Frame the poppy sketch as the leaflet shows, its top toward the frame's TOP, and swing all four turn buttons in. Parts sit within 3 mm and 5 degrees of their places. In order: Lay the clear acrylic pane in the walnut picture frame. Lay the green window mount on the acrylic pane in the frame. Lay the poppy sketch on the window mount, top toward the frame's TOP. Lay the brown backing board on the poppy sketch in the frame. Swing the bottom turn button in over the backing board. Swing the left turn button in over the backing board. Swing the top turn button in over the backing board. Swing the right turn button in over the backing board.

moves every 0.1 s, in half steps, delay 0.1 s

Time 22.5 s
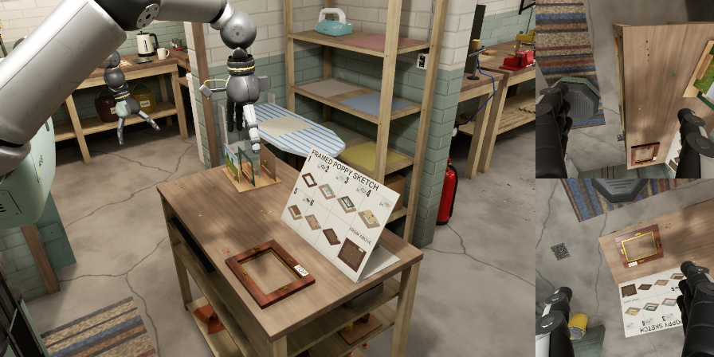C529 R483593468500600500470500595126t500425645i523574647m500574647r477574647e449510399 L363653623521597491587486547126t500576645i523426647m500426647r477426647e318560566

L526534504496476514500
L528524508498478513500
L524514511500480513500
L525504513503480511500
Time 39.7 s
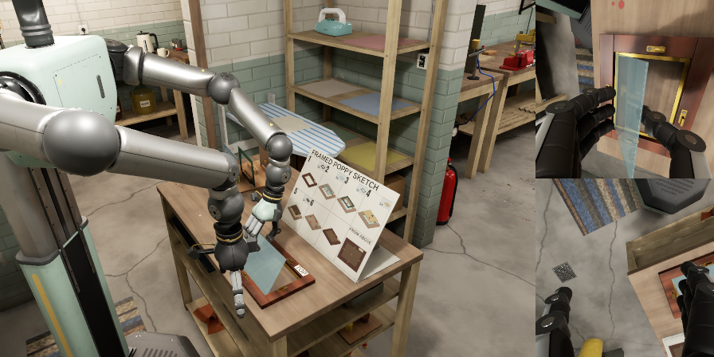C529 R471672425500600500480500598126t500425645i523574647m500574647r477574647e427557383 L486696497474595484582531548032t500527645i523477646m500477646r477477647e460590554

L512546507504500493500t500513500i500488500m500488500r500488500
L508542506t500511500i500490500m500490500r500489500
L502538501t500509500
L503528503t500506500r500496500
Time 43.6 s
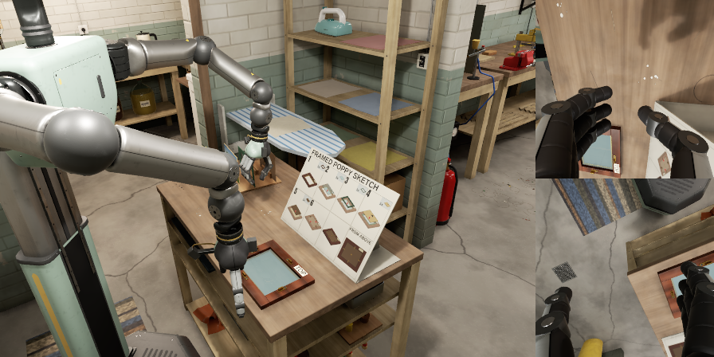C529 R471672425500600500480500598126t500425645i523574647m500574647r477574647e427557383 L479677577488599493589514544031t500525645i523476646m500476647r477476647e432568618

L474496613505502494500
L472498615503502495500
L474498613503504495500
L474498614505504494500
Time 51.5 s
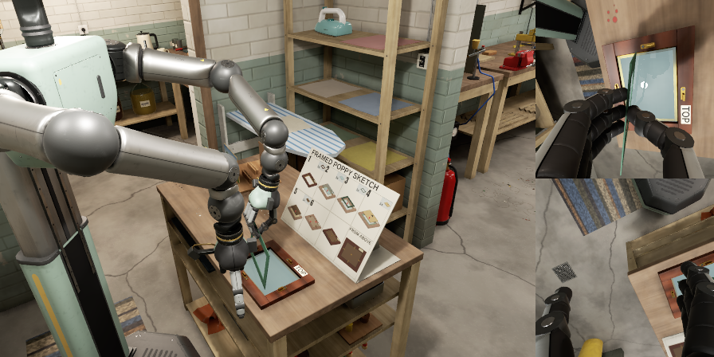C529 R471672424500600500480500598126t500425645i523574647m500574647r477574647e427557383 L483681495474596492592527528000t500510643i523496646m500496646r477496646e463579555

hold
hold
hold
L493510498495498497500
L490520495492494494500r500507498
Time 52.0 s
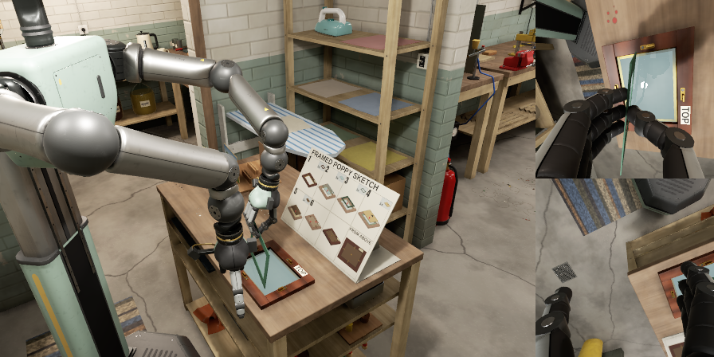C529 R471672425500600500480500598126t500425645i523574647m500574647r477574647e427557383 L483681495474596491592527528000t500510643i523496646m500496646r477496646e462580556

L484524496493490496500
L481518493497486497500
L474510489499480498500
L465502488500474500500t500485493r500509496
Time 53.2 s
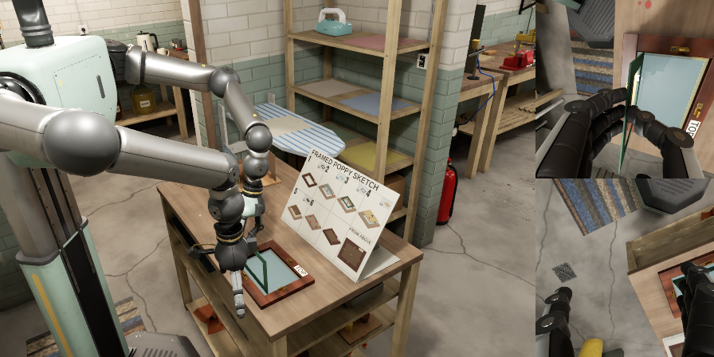C529 R471672425500600500480500598126t500425645i523574647m500574647r477574647e427557383 L474686491481596482583526550000t500510643i523496646m500496646r477495646e460587565

L509498508496498507500
L511498509495498510500
L511498509493498511500
L506498505492500509500
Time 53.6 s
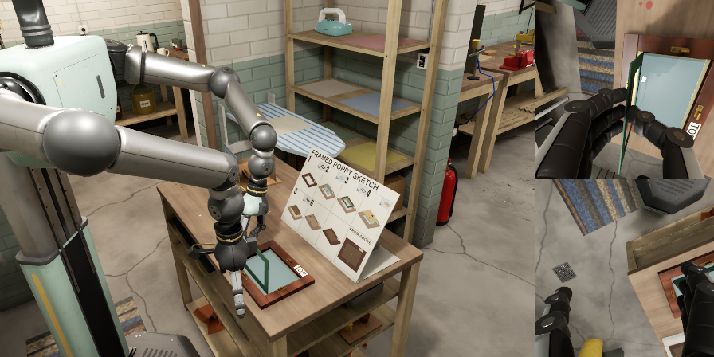C529 R471672425500600500480500598126t500425645i523574647m500574647r477574647e427557383 L476686492475594478580533549000t500510643i523496646m500496646r477495646e459587566

L499498502496500507500
L491498497
L485498492
L488498495498500501500
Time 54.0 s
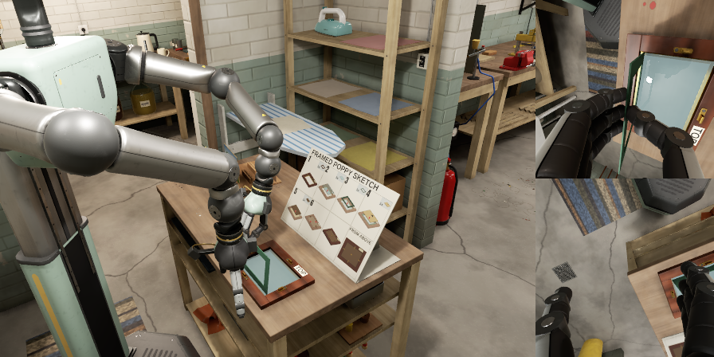C529 R471672425500600500480500598126t500425645i523574647m500574647r477574647e427557383 L476686491471592476579538549000t500510643i523496646m500496646r477495646e459588565

hold
hold
hold
L501500502t500493497i500504498m500505498r500505498
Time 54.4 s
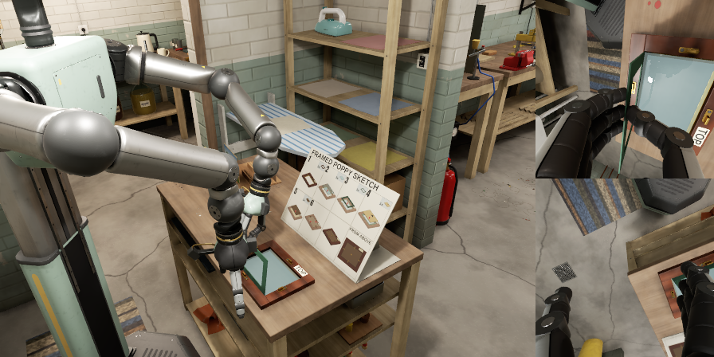C529 R471672425500600500480500598126t500425645i523574647m500574647r477574647e427557383 L475686491471592475579538548000t500510643i523496646m500496646r477495646e459588566

L501502504497500505500t500501500i500501500m500501500r500501500
L504504505496500507500i500499500m500499500r500499500
L509506508495500510500
L513508509491500513500t500500499i500499500m500499500r500499500
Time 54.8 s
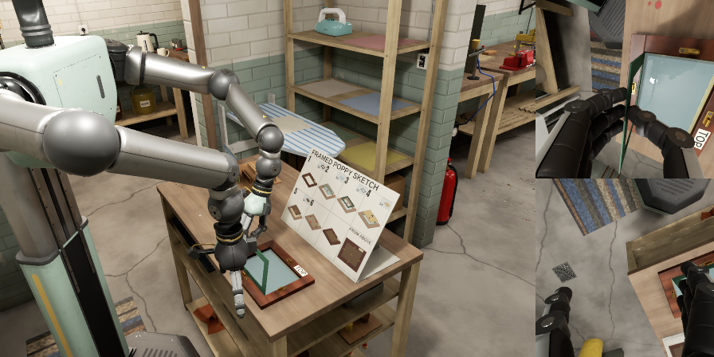C529 R471672425500600500480500598126t500425645i523574647m500574647r477574647e427557383 L476687492467590473577542547000t500512644i523495646m500494647r477494647e459589564

L516508512491500513500t500501500i500499500m500499500r500499500
L521512514501500502500t500505500i500494500m500494500r500494500
L526516515510502491500t500512501i500488500m500488500r500488500
L528522517514502485500t500515501i500485500m500486500r500486500
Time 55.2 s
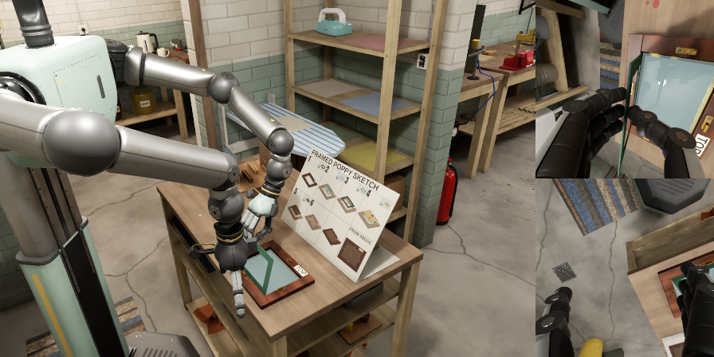C529 R471672425500600500480500598126t500425645i523574647m500574647r477574647e427557383 L480690494462588471575547546005t500514644i523492646m500491647r477491647e460590560

L528530517516502483500t500515501i500485500m500485500r500486500
L524538516515504481500t500514501i500486500m500486500r500487500
L519544513516504483500t500513500i500487500m500487500r500487500
L514548510511502488500t500513500i500487500m500487500r500487500
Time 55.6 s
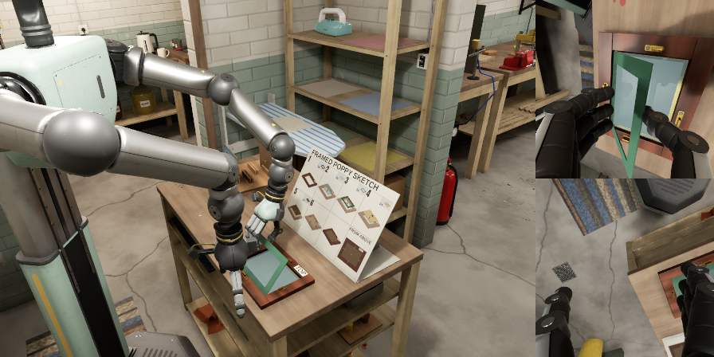C529 R471672425500600500480500598126t500425645i523574647m500574647r477574647e427557383 L487697498473595482581532549037t500529645i523475646m500475647r477475647e459591554

L508546506506502492500t500513500i500488500m500488500r500488500
L504542505503500495500t500509500
L501536504
L506520505
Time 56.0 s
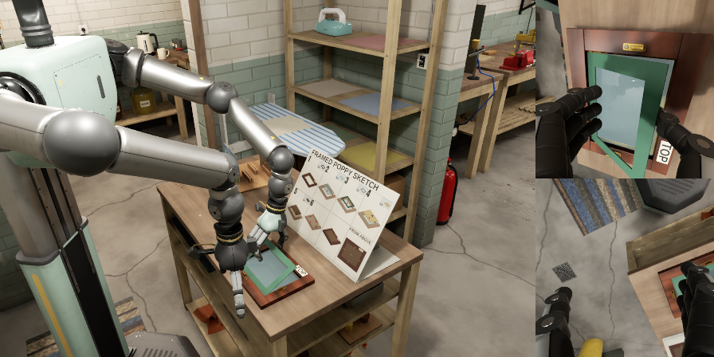C529 R471672424500600500480500598126t500425645i523574647m500574647r477574647e427557383 L489707499477596487583526550060t500541645i523463647m500463647r477463647e458595549

L511506509
L514500512t500501500
L517498514
L514496512
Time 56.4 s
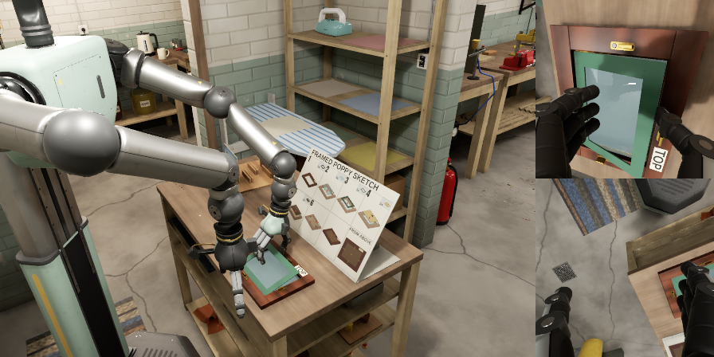C529 R471672425500600500480500598126t500425645i523574647m500574647r477574647e427557383 L492710500478597487583526550064t500543645i523462646m500461647r477462647e457597546

L511496509
L504498505t500499500
Lt500498500
Lt500497500
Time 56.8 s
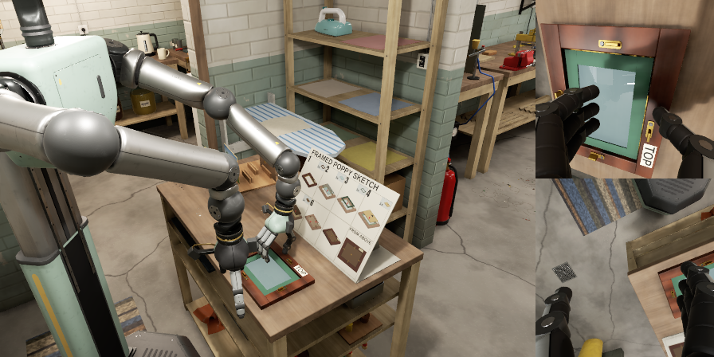C529 R471672425500600500480500598126t500425645i523574647m500574647r477574647e427557383 L495710502478597487583526550065t500544645i523462646m500461647r477462647e457597543

hold
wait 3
L495496504
hold
hold
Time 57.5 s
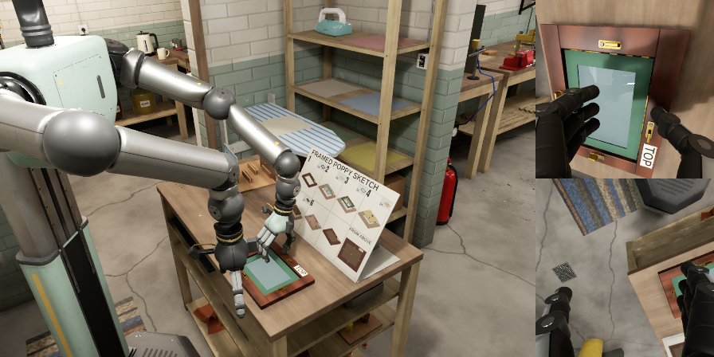C529 R471672424500600500480500598126t500425645i523574647m500574647r477574647e427557383 L495709502478597487583526550062t500541645i523462646m500461647r477462647e457597544

hold
L496484501t500496500i500503500m500504500r500504500
L495468504t500493500i500507500m500507500r500507500
L491460517t500490500i500510500m500510500r500510500
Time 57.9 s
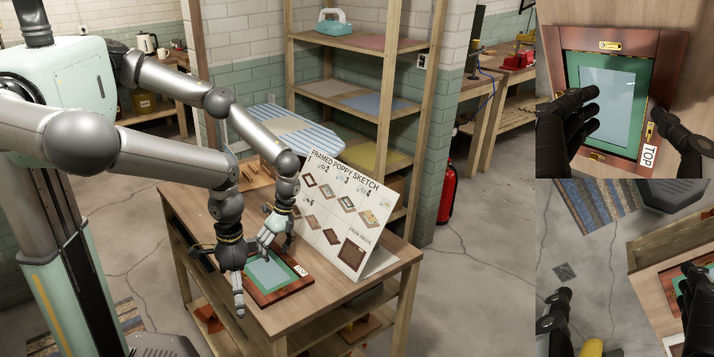C529 R471672424500600500480500598126t500425645i523574647m500574647r477574647e427557383 L495707502478597487583526550060t500540645i523462646m500463647r477463647e458595547

L486458536500496500500t500495500i500505500m500505500r500505500
L477464568500486500500t500495500i500505500m500505500r500505500e503472599
L469472597501476498500t500499500i500501500m500501500r500501500
L464478614501460498500t500494499i500503499m500503499r500504499
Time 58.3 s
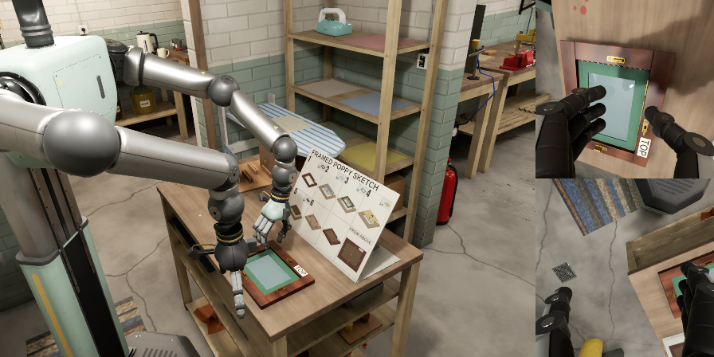C529 R471672424499600500480500598126t500425645i523574647m500574647r477574647e427557383 L491700513480597486579525556046t500533645i523470647m500470647r477470647e458589569

L460478621503444497500t500499500i500501500m500501500r500502500
L461478619503432497500t500498500m500501500
L462478616505426496500t500493499i500504500m500504500r500504500
L460478617506424498500t500499500i500501500m500501500r500501500
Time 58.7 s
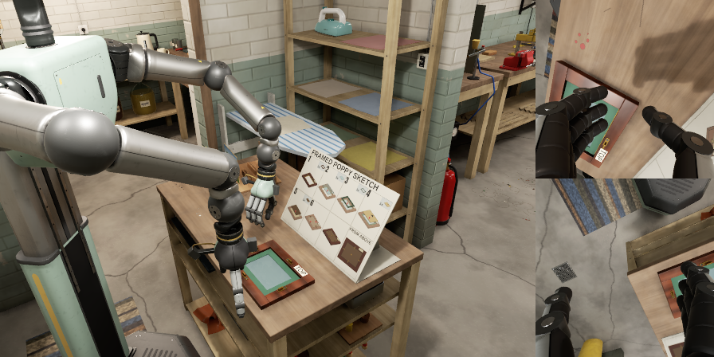C529 R471672425500600500480500598126t500425645i523574647m500574647r477574647e427557383 L484695539490598481548521585042t500531645i523471646m500471647r477472647e444586601

L462478614506424500500t500497500i500502500m500502500r500502500
L462478616506422500500t500501500i500499500m500499500r500499500e421470585
L464478614506424500500e425466571
L463478618507422502500e421466564
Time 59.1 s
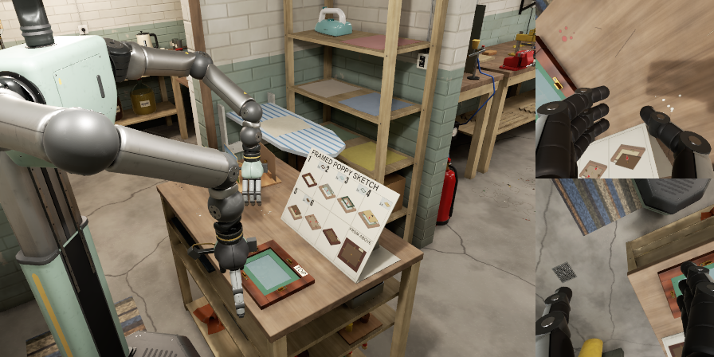C529 R471672425500600500480500598126t500425645i523574647m500574647r477574647e427557383 L476691564501599483494517598038t500528645i523473646m500473646r477474647e426580621

L462478614507422502500r500499500e426468552
L462478616507422504500
L464478614506424505500
L464478615506422505500
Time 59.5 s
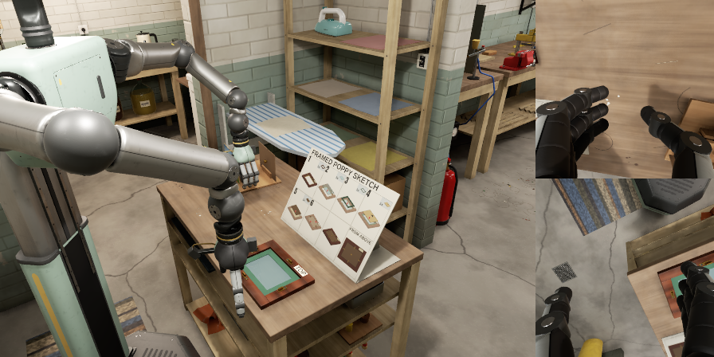C529 R471672425500600500480500598126t500425645i523574647m500574647r477574647e427557383 L469686590507599491440512579039t500529645i523472646m500472646r477473647e409573631

L465480611506424505500
L465478613504424505500
L466478615504424507500
L465478613502424508500
